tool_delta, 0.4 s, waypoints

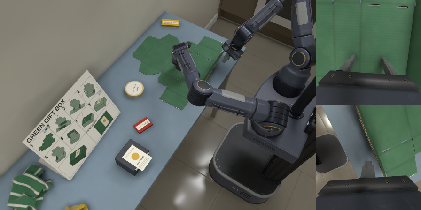R 384 1238 1077, -26 97 5, -63 -21 75, 0. L 146 1267 1029, 14 96 22, 83 0 -55, 78. Base. Camera 1284, 0 85 53, 100 0 0

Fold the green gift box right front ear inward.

R453529522484511524501 L498503514500500501502 B500500500
